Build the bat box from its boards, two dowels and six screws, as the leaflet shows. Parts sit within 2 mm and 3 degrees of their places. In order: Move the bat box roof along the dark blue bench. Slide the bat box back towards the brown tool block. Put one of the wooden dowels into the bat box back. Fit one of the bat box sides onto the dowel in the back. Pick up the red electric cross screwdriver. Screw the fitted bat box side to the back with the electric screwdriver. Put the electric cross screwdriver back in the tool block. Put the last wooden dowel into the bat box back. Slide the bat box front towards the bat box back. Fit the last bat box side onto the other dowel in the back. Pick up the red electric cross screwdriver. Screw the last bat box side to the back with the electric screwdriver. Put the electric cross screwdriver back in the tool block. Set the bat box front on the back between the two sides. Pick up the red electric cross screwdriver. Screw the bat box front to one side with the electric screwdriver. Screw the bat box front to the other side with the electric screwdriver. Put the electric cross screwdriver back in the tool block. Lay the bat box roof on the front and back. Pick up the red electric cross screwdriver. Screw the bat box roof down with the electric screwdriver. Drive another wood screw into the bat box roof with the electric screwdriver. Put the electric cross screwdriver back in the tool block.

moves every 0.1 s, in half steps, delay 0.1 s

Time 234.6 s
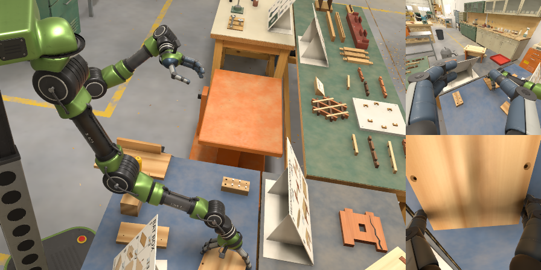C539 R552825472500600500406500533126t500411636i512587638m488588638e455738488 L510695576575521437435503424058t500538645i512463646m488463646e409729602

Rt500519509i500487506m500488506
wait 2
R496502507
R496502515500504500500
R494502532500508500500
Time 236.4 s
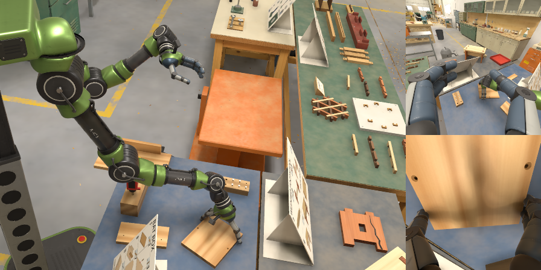C539 R548825508500600500422501563126t500412637i512587638m488587638e455738501 L510695576575521437435503424058t500538645i512463646m488463646e409729602

R471502583502524501500i500486506
R468502581502524501500
R462502578502524501500
R460502579500522500500
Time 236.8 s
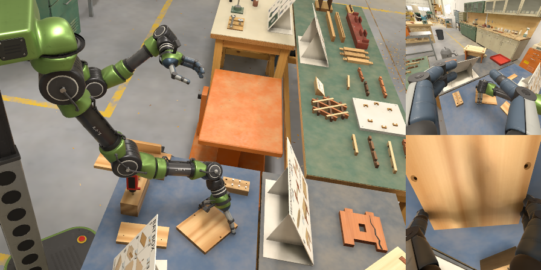C539 R544825521500600500431500572126t500412637i512587638m488587638e456737507 L510695576575521437435503424058t500538645i512463646m488463646e409729602

R457502576499522502500
R454502576499522502500
R451502574502524501500
R449502572502524501500m500490505
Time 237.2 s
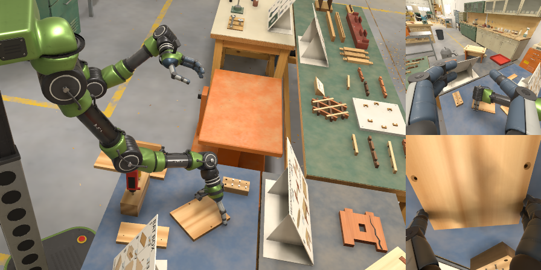C539 R537825533500600500440500580126t500412637i512586638m488587638e455737511 L510695576575521437435503424058t500538645i512463646m488463646e409729602

R448502571500524500500
R446502570500522500500
R447502568500522500500
R450502562502520501500
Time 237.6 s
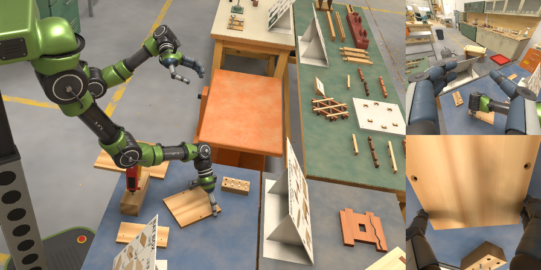C539 R529825544501600500451500587126t500412637i512586638m488587638e453736516 L510695576575521437435503424058t500538645i512463646m488463646e409729602

R455502556500518503500
R464502543500514503500
R474502531
R484502518500506500500
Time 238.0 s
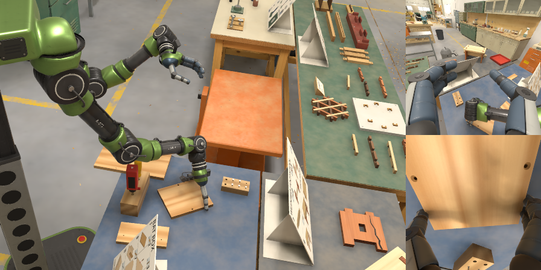C539 R524825551500600500458500591126t500412637i512586638m488587638e452735520 L510695576575521437435503424058t500538645i512463646m488463646e409729602

hold
hold
hold
hold
Rm500491504
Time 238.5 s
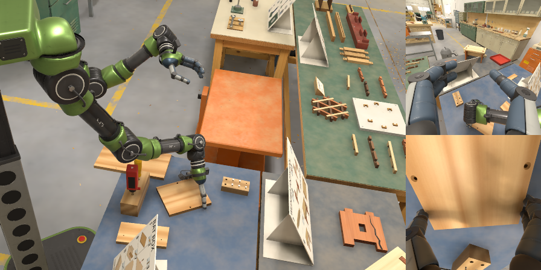C539 R523825552500600500459500591126t500411636i512587638m488587638e452735520 L510695576575521437435503424058t500538645i512463646m488463646e409729602

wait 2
Rt500509504i500494503m500496502
Rt500499500i500500501m500500501
Rt500498499i500501499m500501499
Rt500497498i500502498m500502498
Rt500497498i500504497m500504497
Rt500491495i500510495m500511494
Rt500490493i500512493m500512493
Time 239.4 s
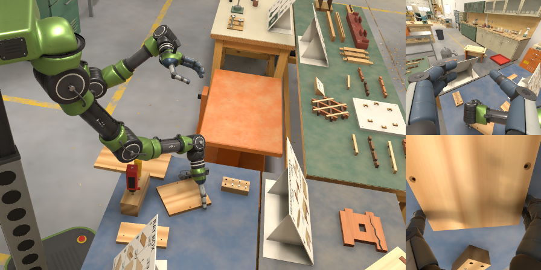C539 R523826552500600500459500591126t500407633i512590635m488591635e452735520 L510695576575521437435503424058t500538645i512463646m488463646e409729602

hold
Ri500505497m500504497
Ri500503498
Rt500499499
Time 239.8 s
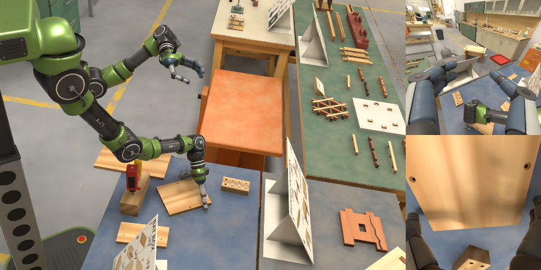C539 R523826552500600500459500591126t500398628i512602629m488602629e452735520 L510695576575521437435503424058t500538645i512463646m488463646e409729602

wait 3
R498496499
R498490499
R497480497
R496466499
R497454500
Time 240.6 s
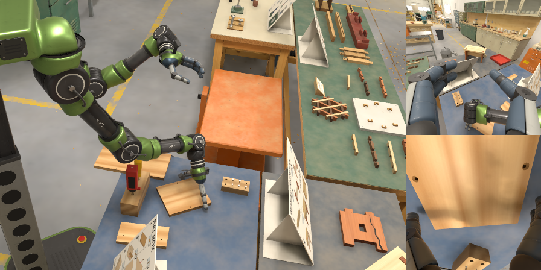C539 R523823552500600500459500591126t500398628i512602629m488602629e451736519 L510695576575521437435503424058t500538645i512463646m488463646e409729602

R497444500
R498446499
R498454499
R498468499
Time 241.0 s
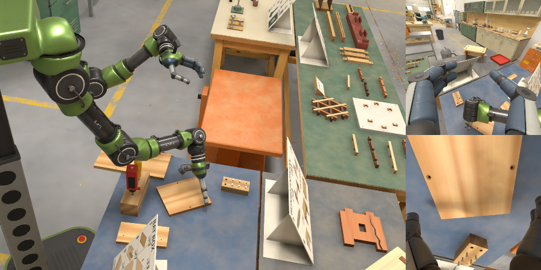C539 R523815552500600500459500591126t500398628i512602629m488602629e449737517 L510695576575521437435503424058t500538645i512463646m488463646e409729602

hold
hold
hold
hold
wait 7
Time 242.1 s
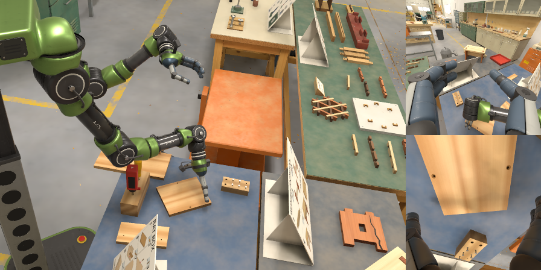C539 R523813552500600500459500591126t500398628i512602629m488602629e448738517 L510695576575521437435503424058t500538645i512463646m488463646e409729602

R504494508503498500500t500509507i500490506m500490506
R506488521504496498500t500513509i500487508m500487508
R515476547505490497500t500512508i500487508m500487508
R520462572508486494500t500509506i500489508m500489508
R528448597512482492500t500512508i500487508m500488508
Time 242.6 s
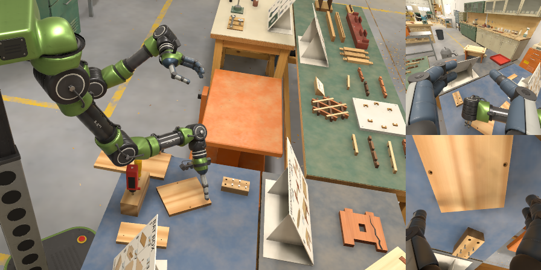C539 R524811556501600502456499590126t500410636i512589637m488589637e450736520 L510695576575521437435503424058t500538645i512463646m488463646e409729602

R529438614515480489500t500511508i500487508m500488508
R527434623517480486500t500512506i500487506m500487506
R525432626517480483500t500514503i500489503m500487503
R520428627517480480500t500514501i500490501m500488501
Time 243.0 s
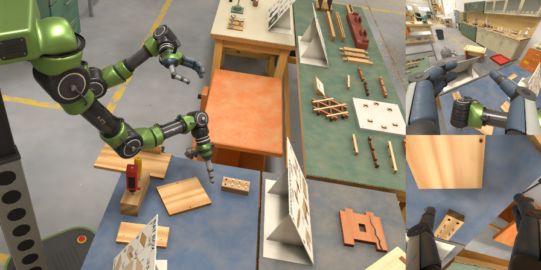C539 R529802575506599510447495584126t500424645i512574646m488574646e453732527 L510695576575521437435503424058t500538645i512463646m488463646e409729602

R518426628517482477500t500512500i500487500m500487500
R513424627516482475500t500512500i500487500m500488500
R507424624518484473500t500512500i500487500m500488500
R503420620519484471500t500512500i500487500m500488500
